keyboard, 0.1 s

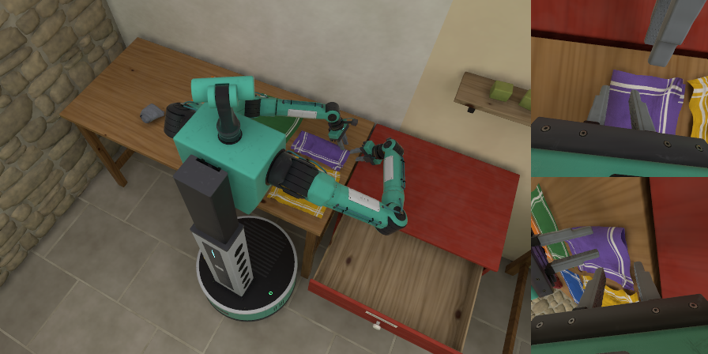R 371 1527 1041, -61 71 37, 60 71 -37, 40. L 326 1536 1108, 36 90 -23, -52 -1 -85, 28. Base. Camera 2385, -3 85 52, 100 4 0

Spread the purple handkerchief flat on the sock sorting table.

-
